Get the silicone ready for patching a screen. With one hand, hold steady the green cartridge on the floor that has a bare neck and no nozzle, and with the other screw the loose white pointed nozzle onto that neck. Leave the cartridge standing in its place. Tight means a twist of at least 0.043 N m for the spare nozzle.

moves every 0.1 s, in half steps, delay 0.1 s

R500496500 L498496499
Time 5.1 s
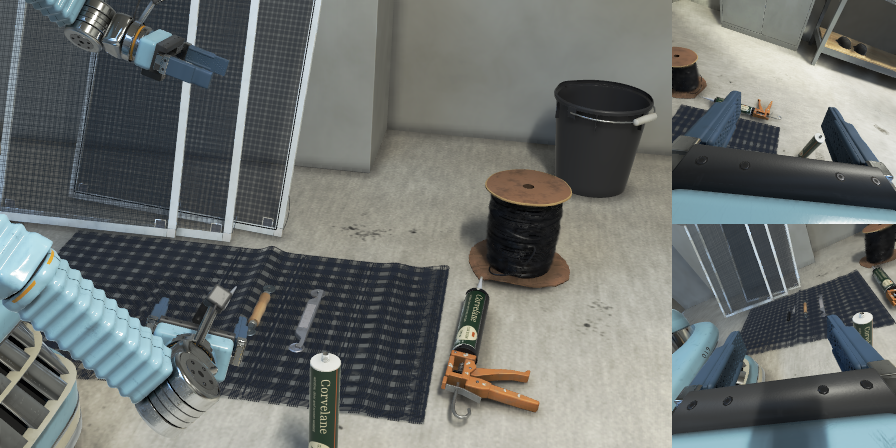C527 R463675531498519598597523497094e404610471 L456632653594529482485489402094e346566629

R500502500 L498502499
R498516499e502520501 L498516499e502518501
R498536499e500538500 L500534500e502536501
R498548499e501552498 L500548500e503550503
R500552500e503554499 L500552500e507548505
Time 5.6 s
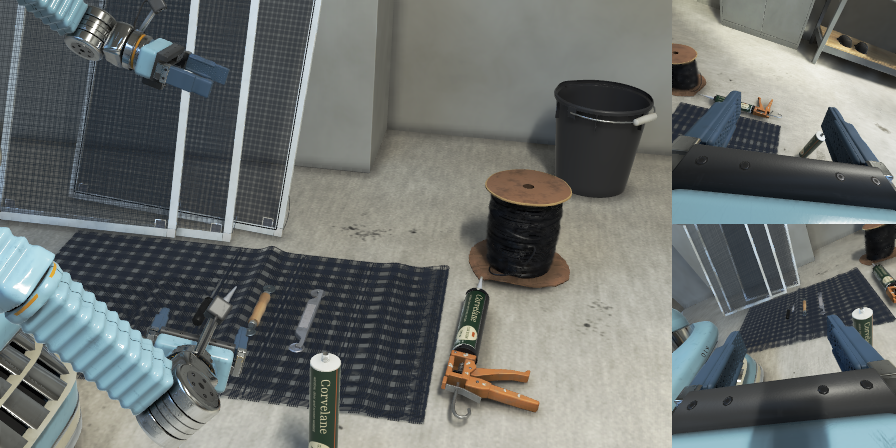C527 R463680531498519598597524497094e404614471 L456637653594529482485489402094e347569630

R500548500e503550499 L498550499e505546504
R500542500e502546501 L497542501e502544501
R498530499e497538501 L497530501e495544496
R498516499e496524500 L500514500e493532495
hold
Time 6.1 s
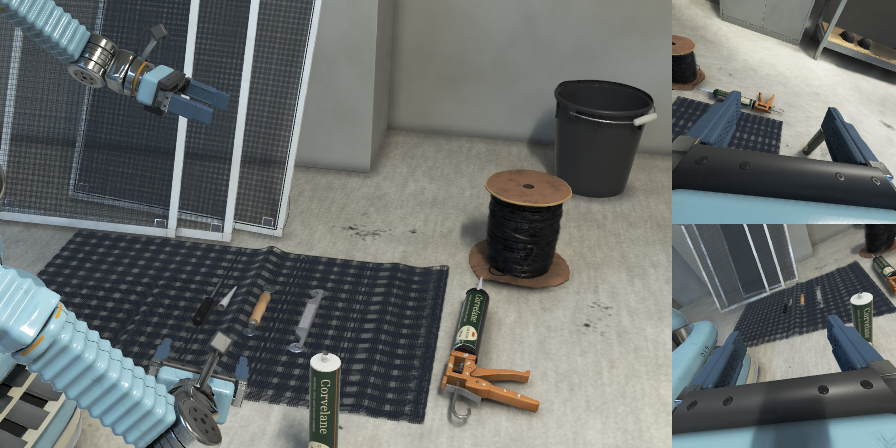C527 R463691530498519598597524497094e405625471 L456648653594529482485489402094e347581630

L498496499
hold
hold
hold
R510510511498506499500 L499512508504506502500
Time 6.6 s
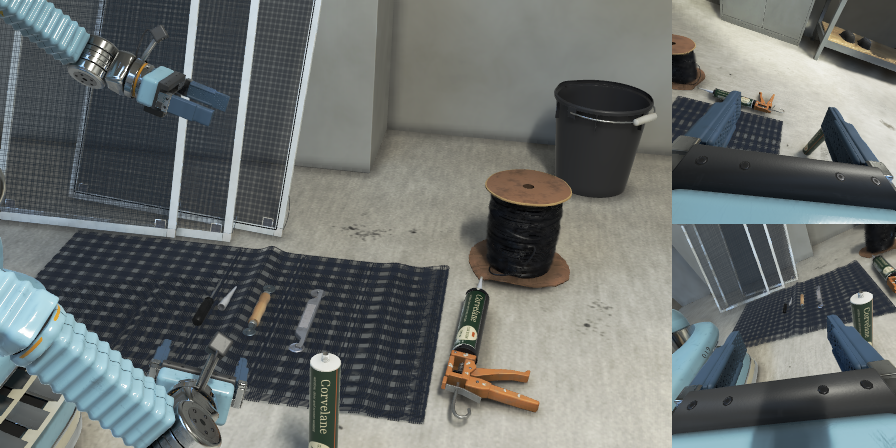C527 R463691531498519598597524497094e404626471 L456648653594529482485489402094e346582630

R522524525495512496500 L499530517509514504492
R539546546492520492500 L499560532515524506500
R552564560489528491500 L497582542520534509493
R563578571487536490500 L496602553526540511500
R567582576485540489500 L495608555529544513493
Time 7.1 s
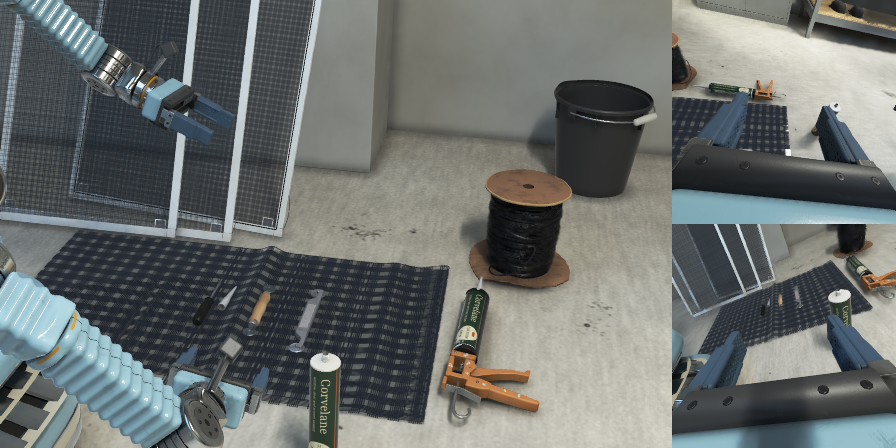C527 R472702540515525596596518481094e407630473 L455662660588537469467499406080e357584638

R572586575485542489500 L494614559529546513500
R572584575485540489500 L491614560529546513494
R567580571486538487500e535570529 L491612560529544513500
R561574566485536489500e533570534 L493612560529546513494
R544558548488528493500 L492614562529546513500
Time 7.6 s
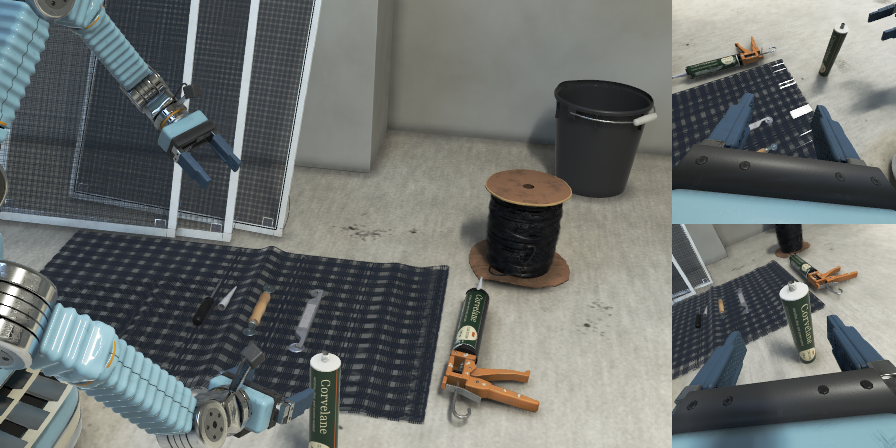C527 R489723559547532582586505449094e416643480 L454691674566556449432515428062e381598657

R528536530493520495500 L492612562529544513493
R515516515 L491612564531544514500
R506504507 L493612565531546514494
L492610567531546514500
L492612568529544513493
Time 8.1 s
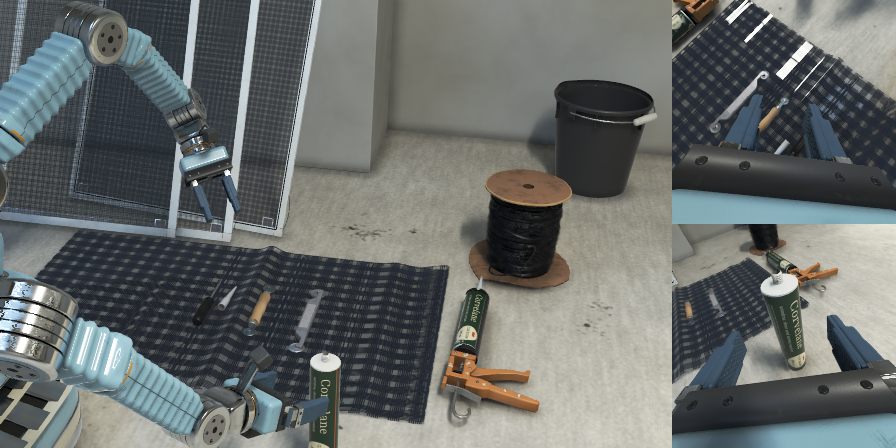C527 R494731565557534575579500439094e420652485 L452720691536576445408519466048e398620670

L494610569530544511500
L494610569530544511494
R500496500 L495602566530542511500
L495594561528538510500
L499570548523530508500
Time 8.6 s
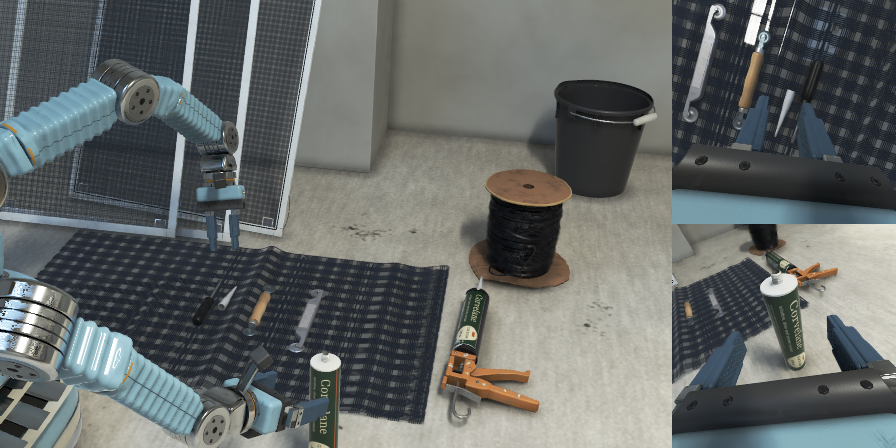C527 R494731565557534574579500439094e420652485 L449748708507590457401511507035e409648676

L499544532515520505500
L502518516
hold
hold
hold
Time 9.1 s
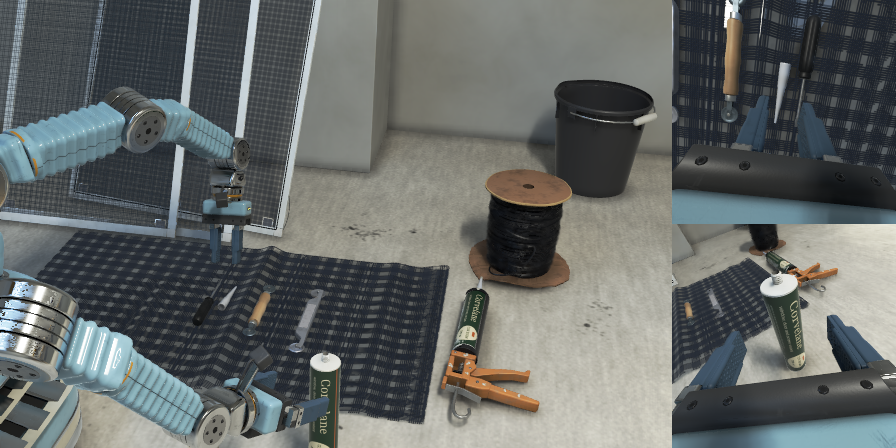C527 R494731565557534575579500439094e420652485 L449757713499594465402507520035e412662676

hold
R500496500
R500494500 L500492500
R500492500
L501492498
hold
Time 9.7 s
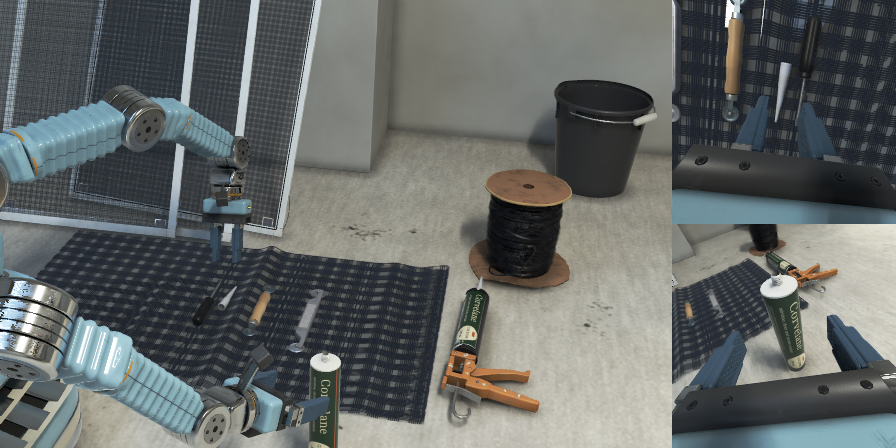C527 R494730565557534575579500439094e420652485 L449757713500594465402507520035e412661676

hold
hold
R509502510 L499508493500502500500
R520508524 L498522484497502501500
R533516543500502500500 L500542470495502502500
R542520553498502499496 L501554463493502501496
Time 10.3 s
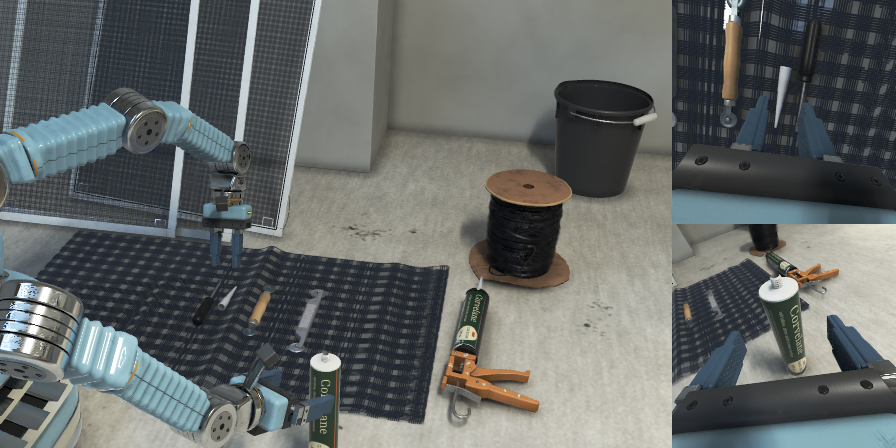C527 R497732568557534575579500439094e421653487 L449760711499593464402507521035e412662675

R544522559 L501560463
R540520553500500500496 L500554471498502499496
R532516541 L499540478
R524512530500502500496 L498530484500500500497
R515506520 L500516491
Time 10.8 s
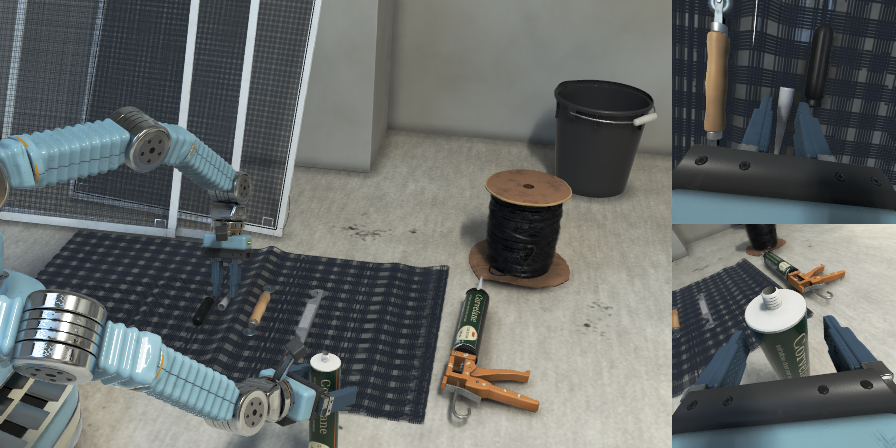C527 R507737581557534574579500439083e424664500 L449774704498592461403507522025e414671674

R510500511500500500496 L498510495500500500496
R505498504 L499502497
R501496503500500500496 L499498497500500500496
hold
R500496500501500498496 L500496500500500500496
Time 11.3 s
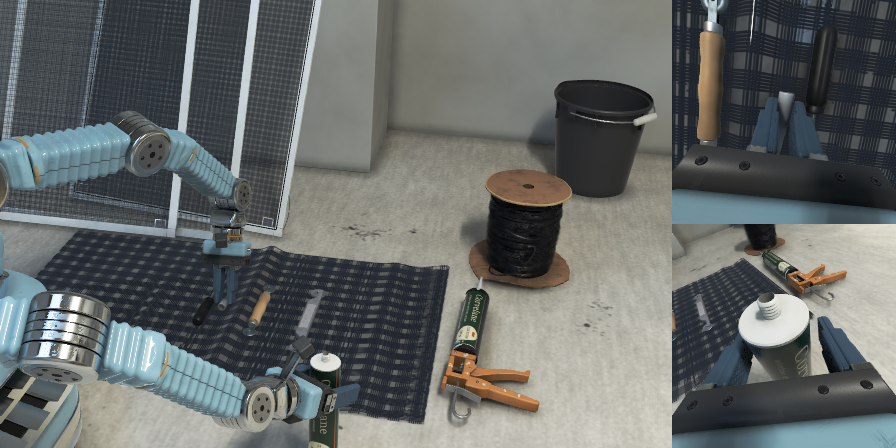C527 R509738583558535574579500439075e424667504 L449776702498592461403507522017e414673674

hold
R498496499500500500496 L500496500500500500496
R498496499
R500496500500500500496
hold
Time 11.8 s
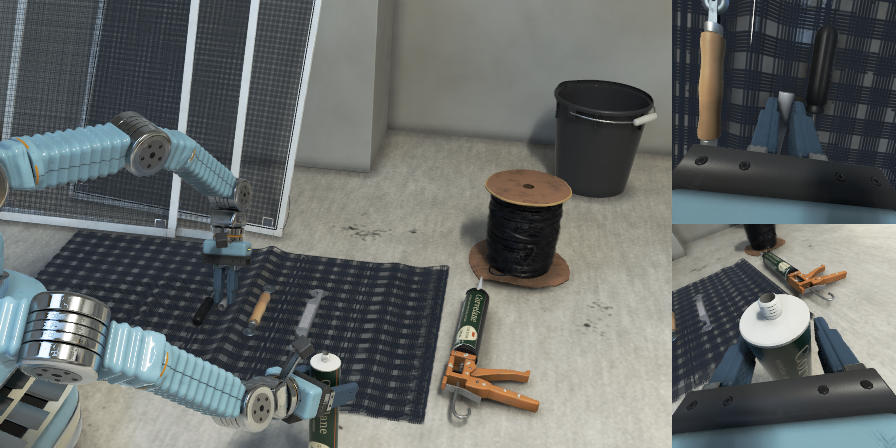C527 R509738583558535574579500439063e424667504 L449776703497592461403507522017e414673674

R500496500500500500496
R498496499
R498496499500500500496
hold
R500496500501500498496
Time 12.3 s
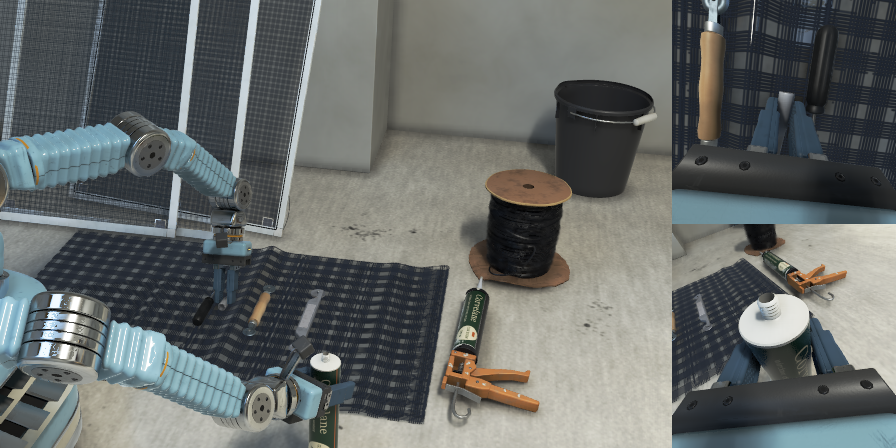C527 R509738583558535574579500439055e424667504 L449776703497592461403507522017e414673674

hold
R500496500500500500496
hold
hold
L500480500501502498500
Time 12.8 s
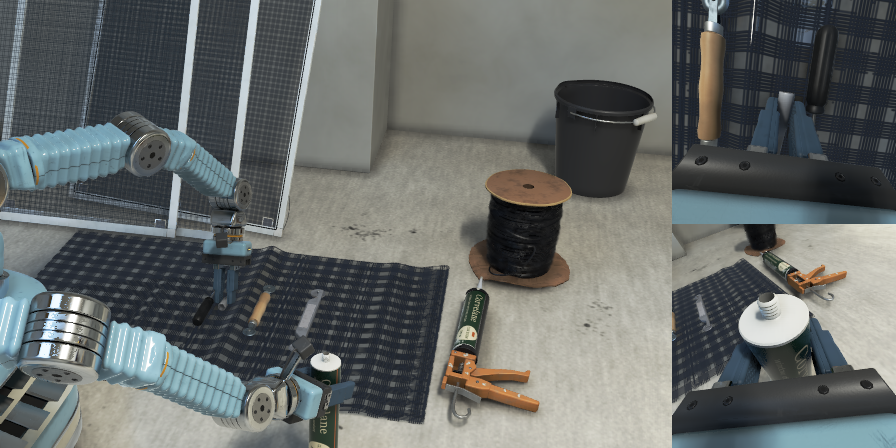C527 R509738583558535574579500439053e424667504 L449776703497592461403507522017e414673674

L501462498500502496500
L507438490500506489500
L514422473500512485500
L527412449502522475500
L537414422504528467500
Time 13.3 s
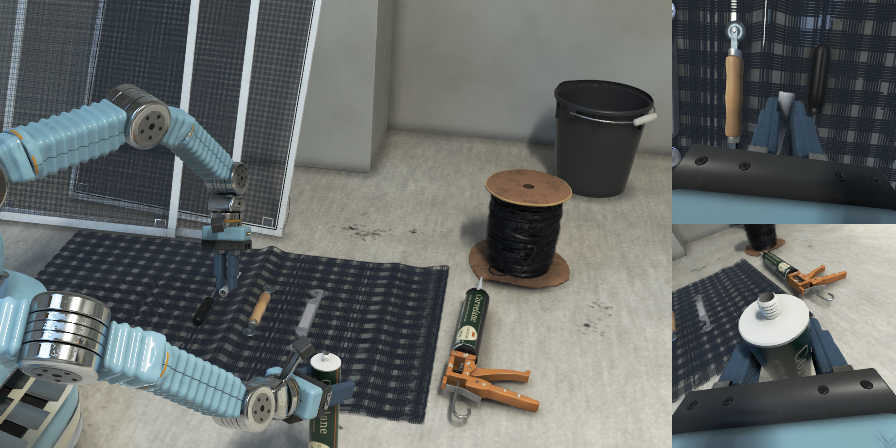C527 R509738583558534574579500439053e424667504 L451764699503592461405515528017e414659674

L547416403505534459500
L551420394504536456500
L552422392502536455500
L553422390502536455500
L553420390502536455500
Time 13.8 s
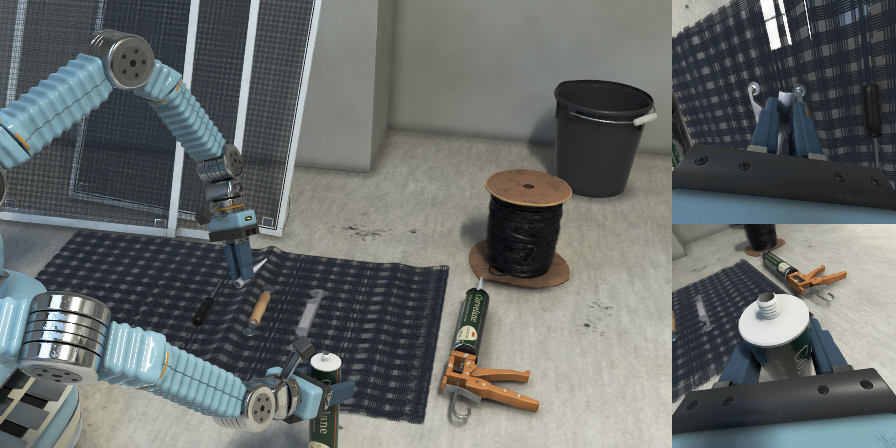C527 R509738583558534574579500439053e424667504 L463744675525589461428544554017e409631669

L551420389502536455500
L551420389503536453500
L553424386504538451500
L554432382505540450500
L556442378503540449500
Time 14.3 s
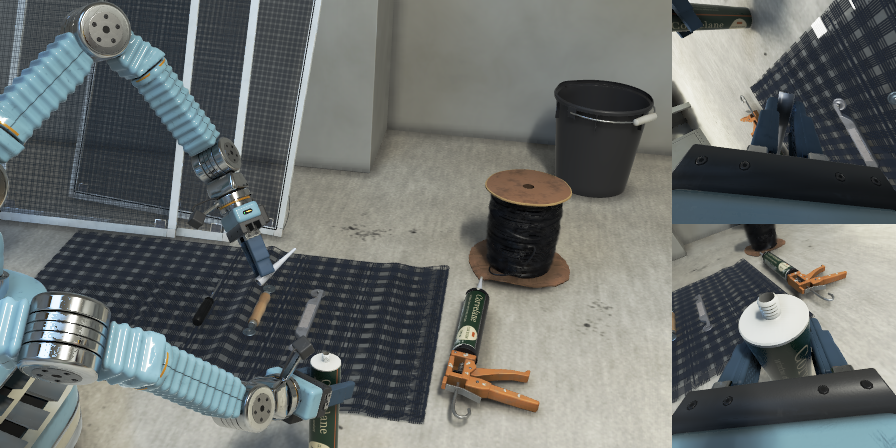C527 R509738583558534574579500439053e424667504 L477726646544577453471562573017e401619667

L555454376504542447500
L556460374503542444500
L555464369503544443500
L555464369503544443500
L554464367505544443500
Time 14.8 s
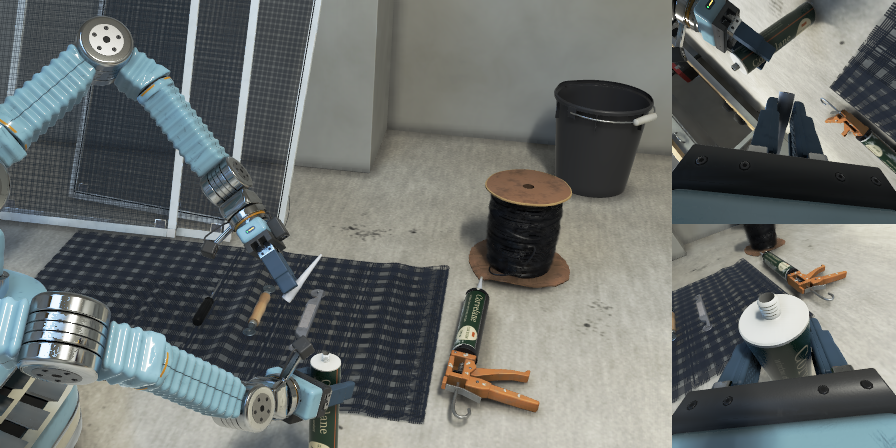C527 R509738583558535574579500439053e424667504 L491716615555555437528558576017e401629674

L553466370505542445500
L548472381502538451500
L544484395501534457500
L536500418502522470500
L526514441501512483500
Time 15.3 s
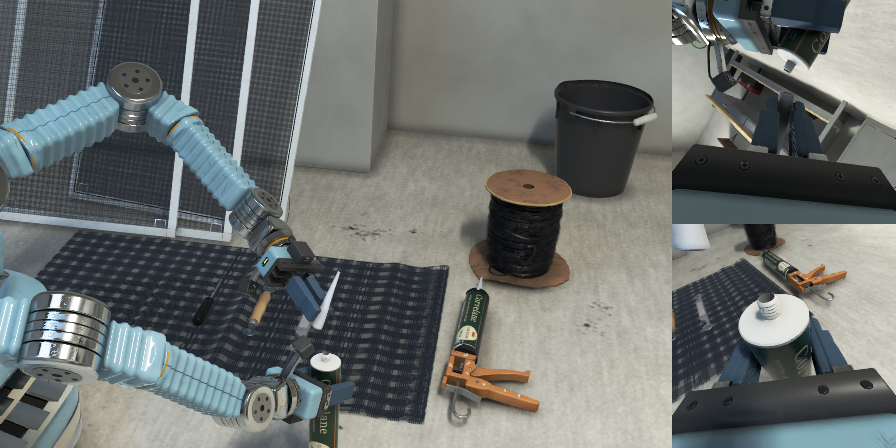C527 R509738583558535574579500439053e424667504 L503710585550535421572534561017e413650672

L516520468501504494500
L508516482
L503508493
hold
hold
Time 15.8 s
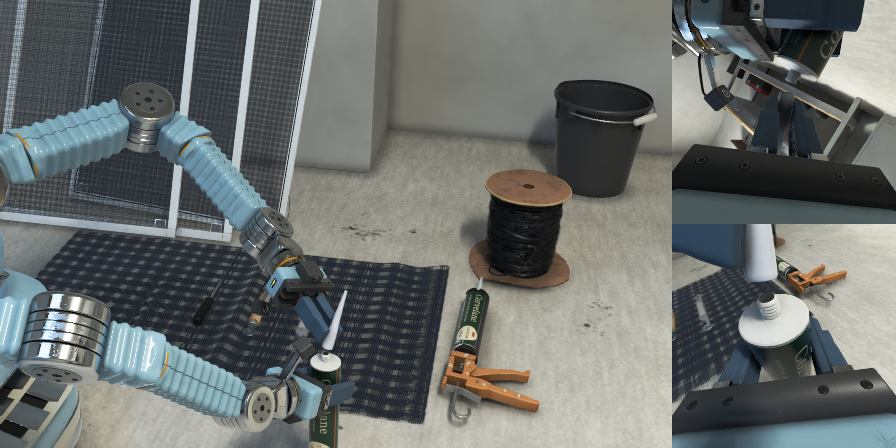C527 R509738583557535574579500439053e424667504 L506713579549533420575531558017e419658668

hold
L500504500497500497500
L502510501495500496500
L501512503
L499506502
L495502498
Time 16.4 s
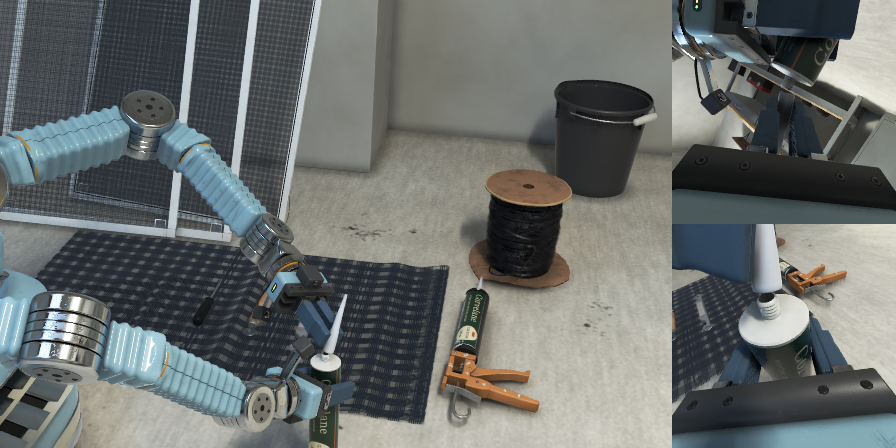C527 R509738583557535574579500439053e424667504 L506716579550531419576531558017e419662669

L493500495
L493496495501500498500
L493496495502500495500
L495498496507500490500
L495500496514500484500
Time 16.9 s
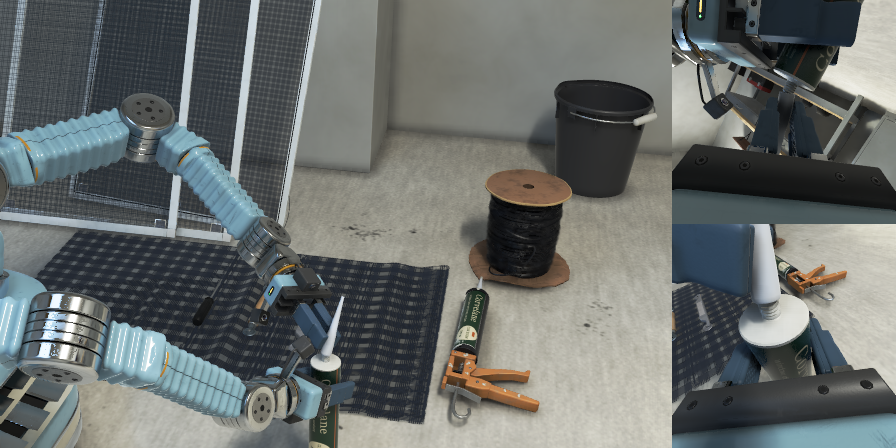C527 R509738583558535574579500439053e424667504 L505716578550531419576529558017e418664670

L495500496517500481500
L495498496519500478500
L495500498517500477500
L496500498517502477500
L498498499511500485500
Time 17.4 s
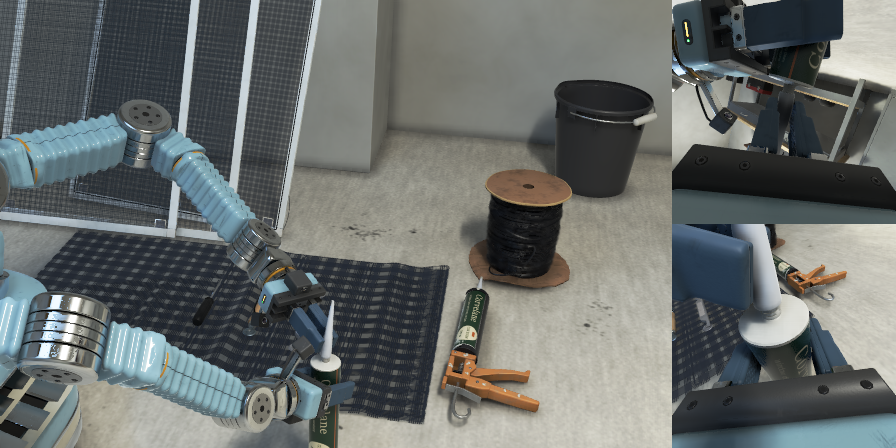C527 R509738583558535574579500439053e424667504 L504717578556533424579508561017e416668672

hold
hold
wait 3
L498498499
L498500499
hold
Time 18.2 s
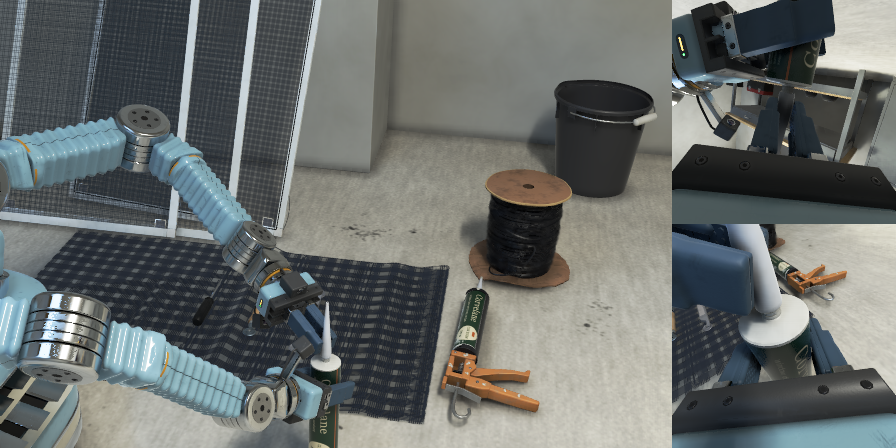C527 R509738583558535574579500439053e424667504 L504717578558533425579500561017e415670673

hold
L500500500
L501502498500504500500
L501502498500520500500
L501502498500538500500e537446462
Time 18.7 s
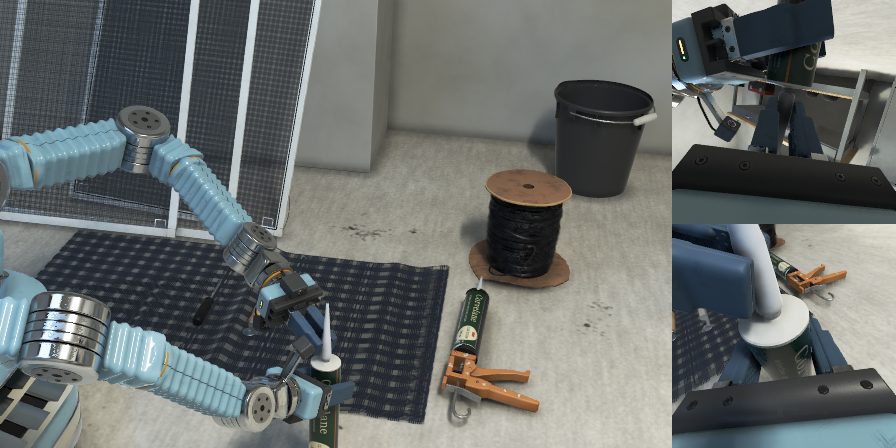C527 R509738583557535574579500439053e424667504 L504718578556532424580500560017e416670672

L500500500502548501500
L500500500503550499500
L501500498503550499500
L501500498501546498511
L500498500503530499500
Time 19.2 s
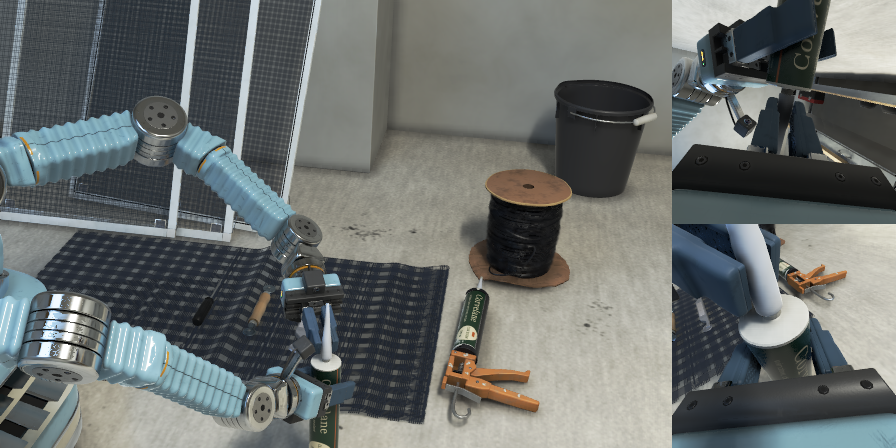C527 R509738583558535574579501438053e424667504 L504718578521532407598500522017e426661661

L498498499
hold
hold
L500494500513500501500
L500494500525500502500
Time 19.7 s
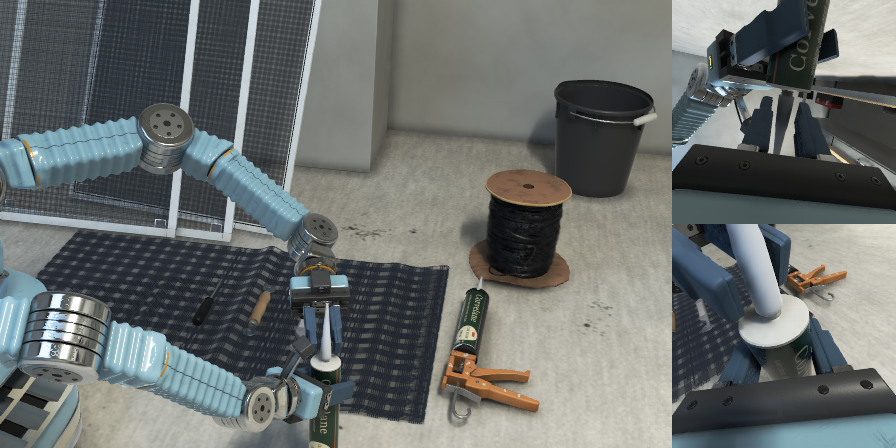C527 R509738583558535574579500439053e424667504 L504718578512533406599500513028e429663656

L500492500540500504500
L500496500547500508500
L500494500556500507500
L498496499560500507500
L500492500564500509500
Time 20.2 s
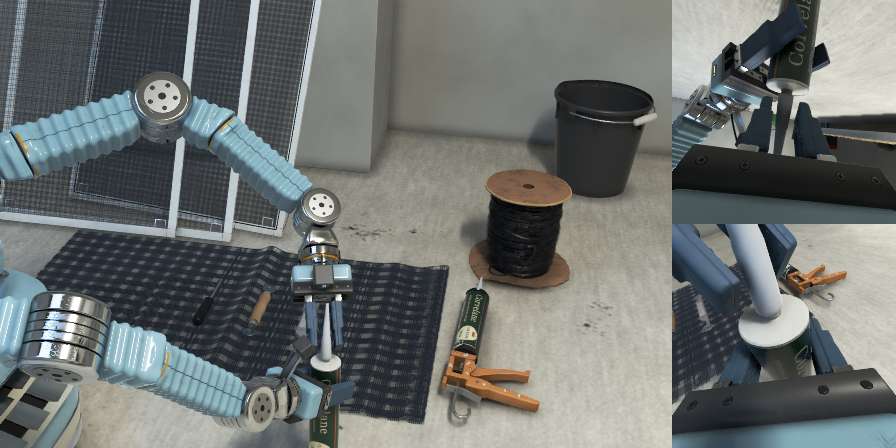C527 R509738583558535574579500439053e424667504 L504718578509566425599500513028e431645647

L499494502564498509500
L500494500564490513500
L500496500562476518500
L501496498558450523500
L498496499552426525500
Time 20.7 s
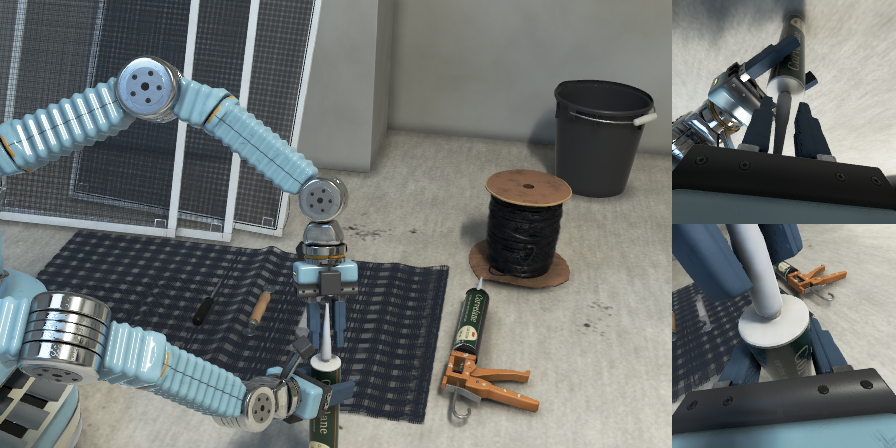C527 R509738583558535574579500439053e424667504 L504717578504595470597504524028e433628621

L498496499543404521500
L499498497535390515500
L498498499520380509500
L498498499508374506500
L497498501502374501500
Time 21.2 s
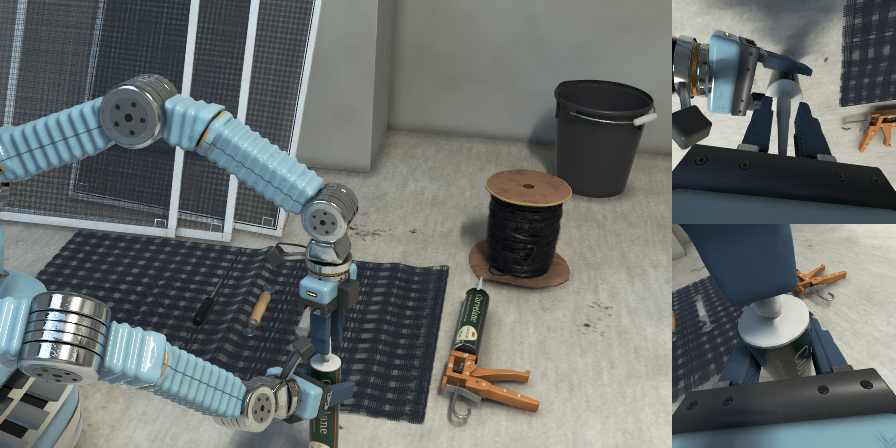C527 R509738583558535574579500439053e424667504 L504717578500600500540500592028e433628598

L498498499500376500500
L499498497500374500500
L500498500500374500500
L498496499500374500500
L498496499500374500500
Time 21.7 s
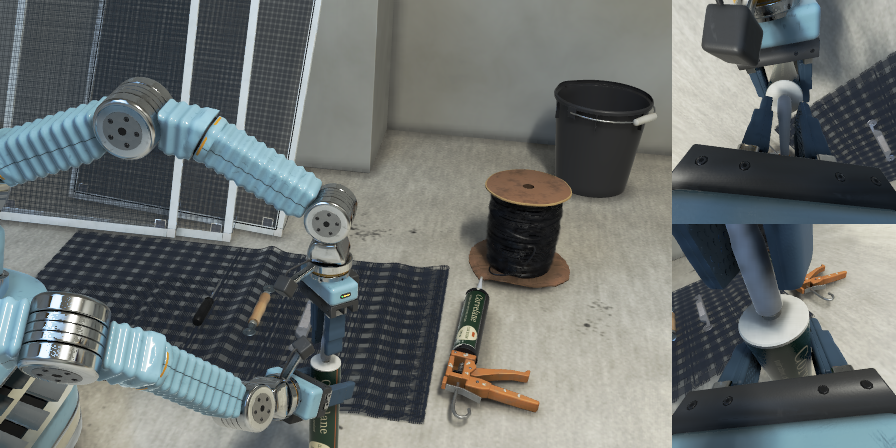C527 R509738583558535574579500439053e424667504 L504717578500600500438500578028e431628591

L500498500500374500500
L500498500501374498500
L500496500501374498500
L498496499500376500500e494516469
L500496500500376500500
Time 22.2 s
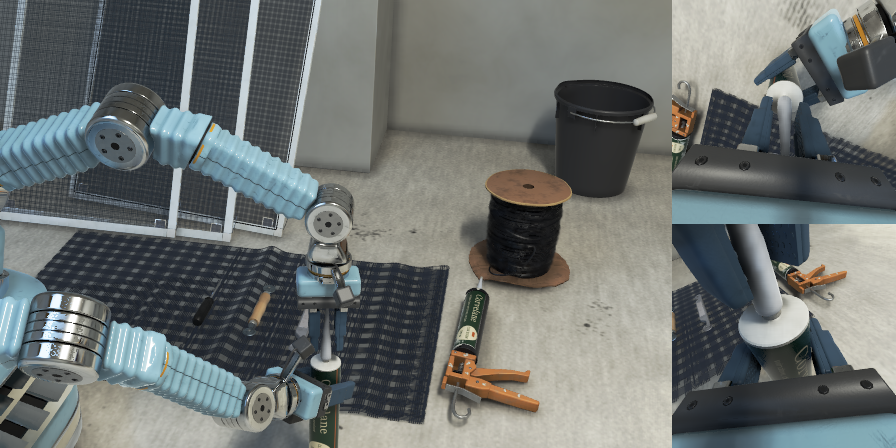C527 R509738583558535574579500439053e424667504 L504717578500600500402500480028e430629584

L498496499500376500500
L500496500500374500500
L497498501500380500500
L499498502500408500500
L500496500501442498500
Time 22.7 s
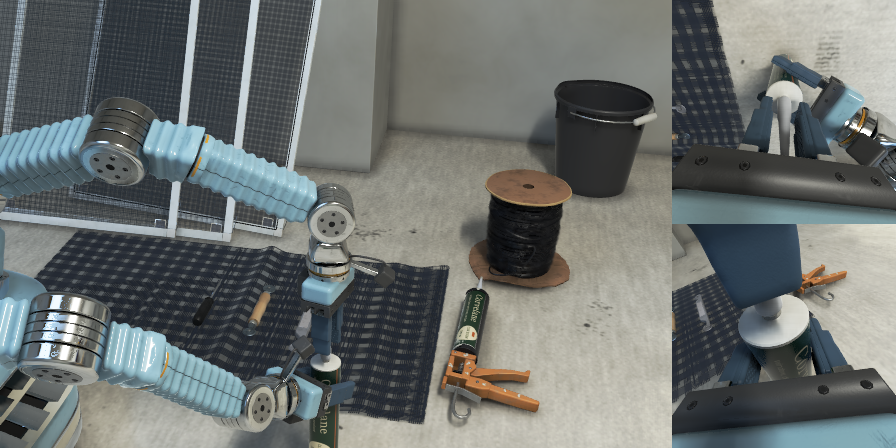C527 R509738583558535574579500439053e424667504 L504717578500600500469500405028e429632578

L500496500500474500500
hold
hold
hold
hold
L498496499501500498496
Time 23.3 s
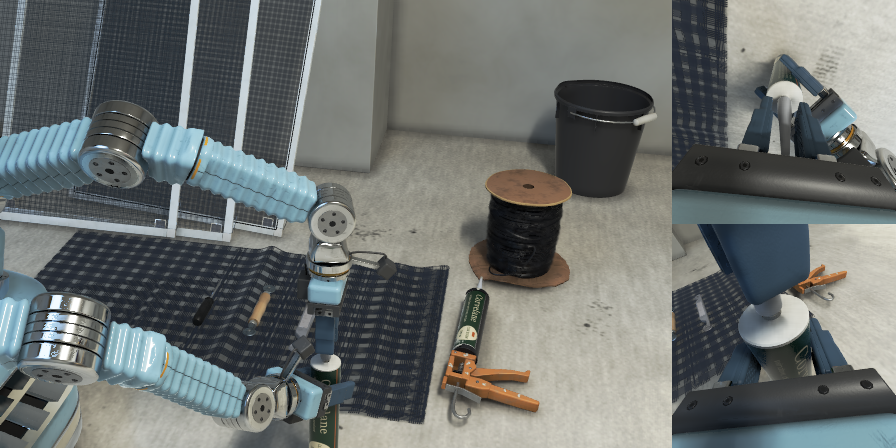C527 R509738583558535574579500439053e424667504 L504717578500600500486500401028e428633577

hold
L500496500500500500496
hold
L500498500500500500496
hold
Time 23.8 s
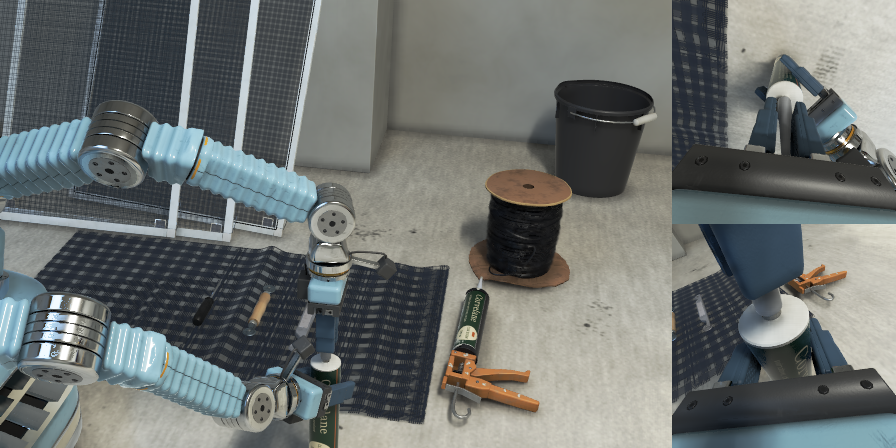C527 R509738583558535574579500439053e424667504 L504717578500600500486500401016e428633577

L498498499500500500496
hold
L500496500500500500496
hold
L499496502500524500500
L497498501500568500500
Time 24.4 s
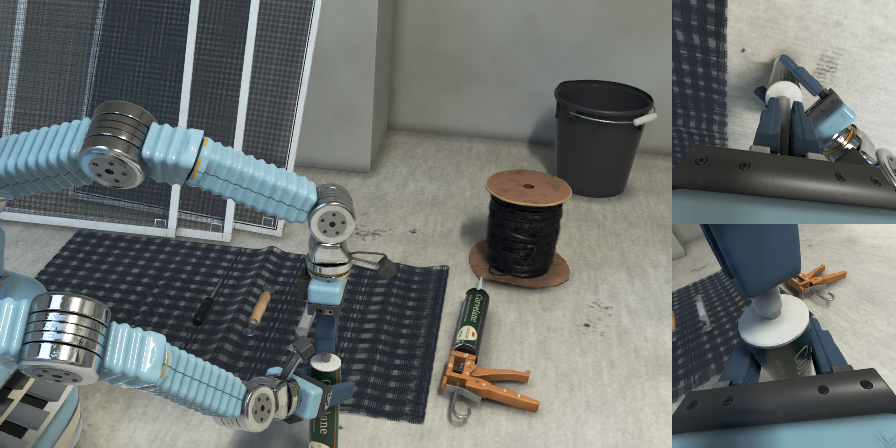C527 R509738583557535574579500439053e424667504 L505717578500600500485500401014e428633577

L497498501500604500500
L500498500500616500500
L499498502500616500500
L499498502500618500500
L499498502500620500500
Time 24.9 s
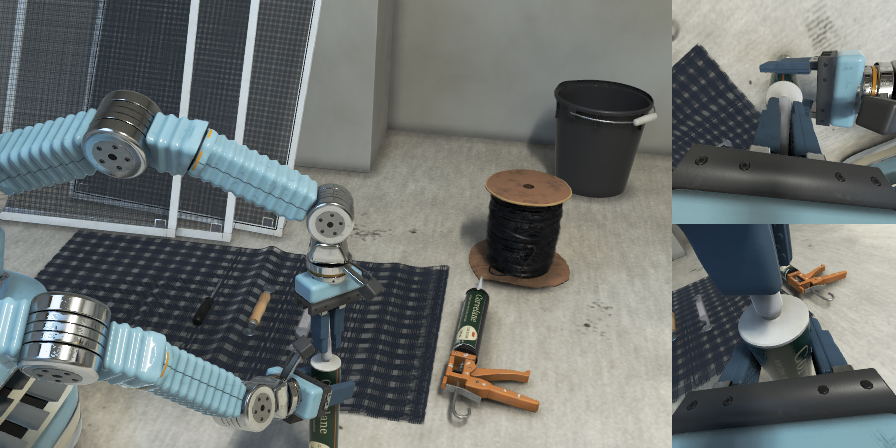C527 R509738583558535574579500439053e424667504 L504717578500600500413500450014e429631581

L500498500500618500500
L500498500500618500500
L499498502500618500500e506500520
L499498502500618500500
L500498500500618500500
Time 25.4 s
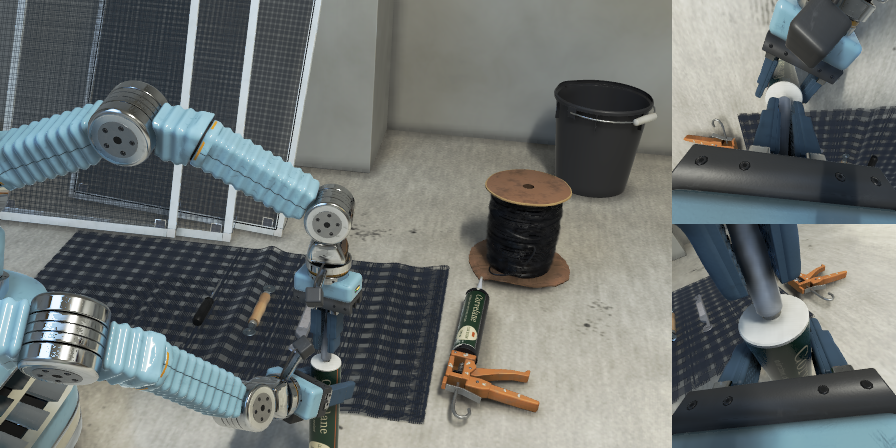C527 R509738583558535574579500439053e424667504 L504718578500600500413500549014e430629587

L500498500500618500500
L500498500500620500500
L500498500500618500500
L500498500500618500500
L500498500500618500500
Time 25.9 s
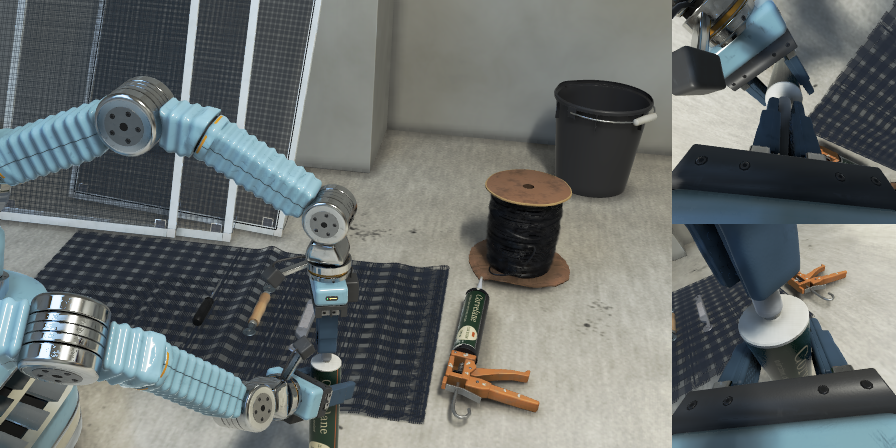C527 R509738583557535574579501439053e424667504 L504718578500600500496500600014e432628593

L500498500500620500500
L500498500500620500500
L500498500500618500500
L500498500500618500500
L500498500498618499500
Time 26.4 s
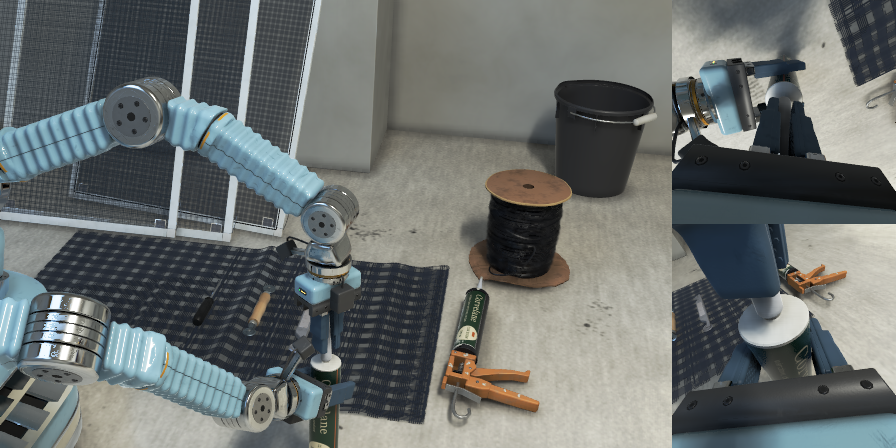C527 R509738583557535574579501439053e424667504 L504718578500600500584500555014e433629600

L500498500498620499500
L500498500500618500500
L501498498500618500500
L500498500500618500500
L498498499500618500500
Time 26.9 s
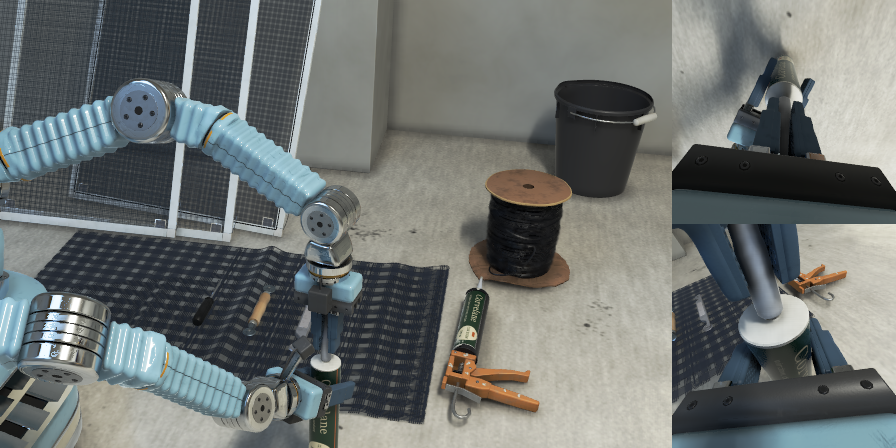C527 R509738583557535574579501439053e424667504 L504718578500600500590500456014e435631605

L498498499500618500500
L498498499500618500500
L500498500500618500500
L500498500500612500500
L500498500499598502500
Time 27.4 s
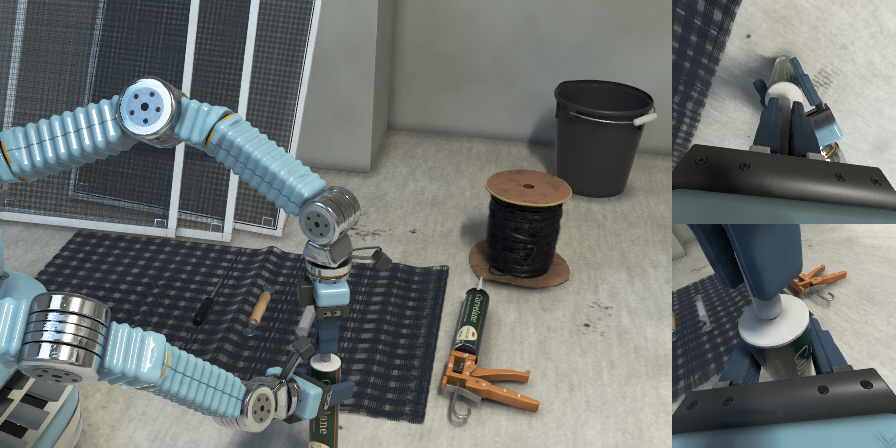C527 R509738583558535574579500439053e424667504 L504718578500600501509501400014e436633610

L497496501500570500510
L498496499500536500509
hold
L500498500
L500498500500476500500
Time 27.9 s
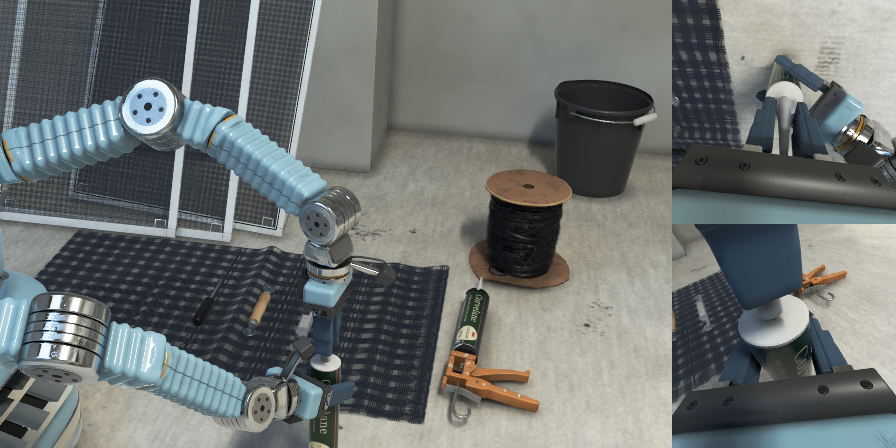C527 R509738583557535574579500439053e424667504 L504718578500600500469500405023e436635612

L500498500500432500500
L498496499500396500500
L498494499500382500500
L498496499500382500500
L500496500501380498500
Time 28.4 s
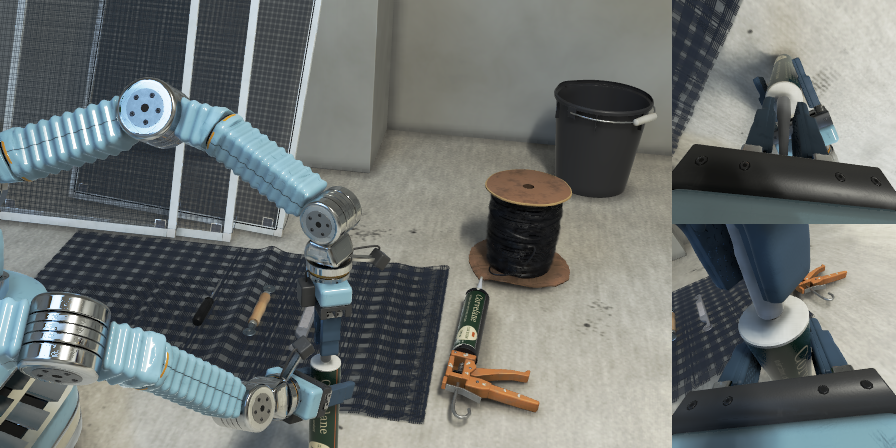C527 R509738583557535574579500439053e424667504 L504718578499600500538500407023e436633610

L500496500501380498500
L498496499500382500500
L498496499500382500500
L500496500500382500500e496494470
L499496502500382500500
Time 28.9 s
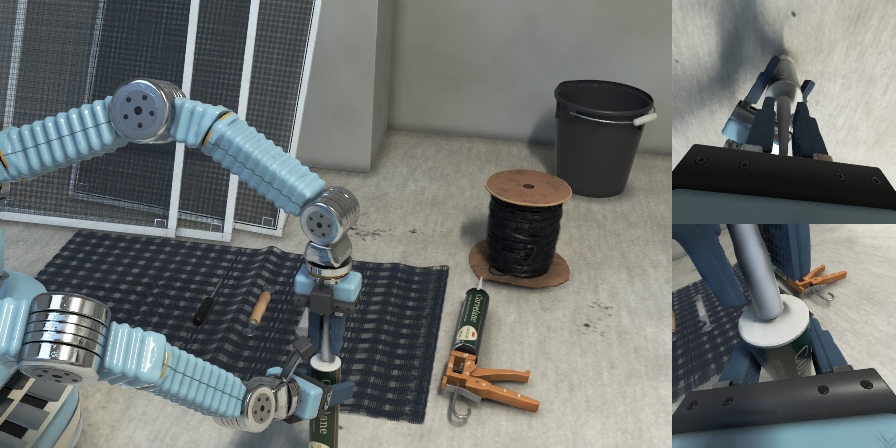C527 R509738583558535574579500439053e424667504 L504718578500600500599500485023e435631605

L498496499500382500500
L498496499500382500500
L500496500500382500500
L500498500500382500500
L498496499500382500500
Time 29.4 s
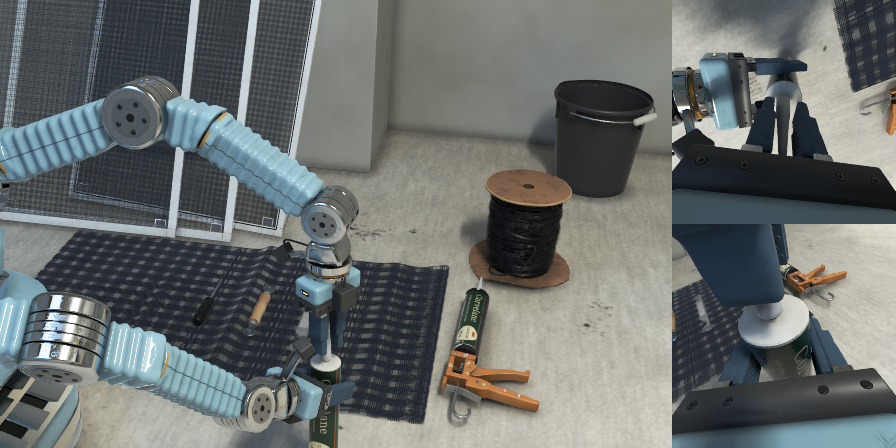C527 R509738583558535574579500439053e424667504 L504718578500600500564500577023e433629599

L498496499500382500500
L499496502500382500500
L500498500500382500500
L500496500500382500500
L498496499500380500500
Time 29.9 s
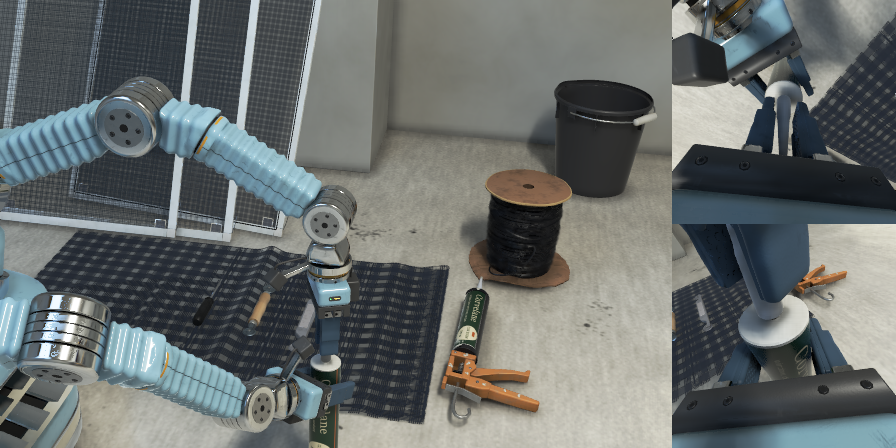C527 R509738583558535574579500439053e424667504 L504718578500600500468500595023e432628593

L498496499500382500500
L498498499500380500500
L500496500500382500500
L500496500500382500500
L500496500500382500500
